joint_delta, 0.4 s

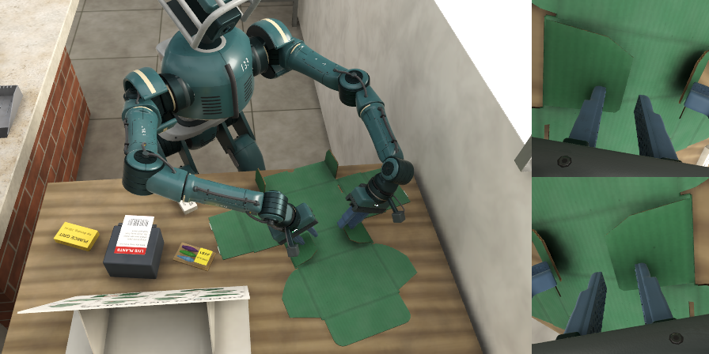R joints 105 29 -113 80 122 -52 57, 568 -61 42, 14 47 -87, -26 -83 -49, 30. L joints 95 11 -103 39 132 -82 6, 602 53 42, -15 -47 -87, -26 -83 50, 30. Torso joints 265. Base. Camera 996 -550 1061, -50 40 -77, 61 79 2

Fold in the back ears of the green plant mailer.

R615506461510510337526510 L587500455475431416503508 T499 B500500500
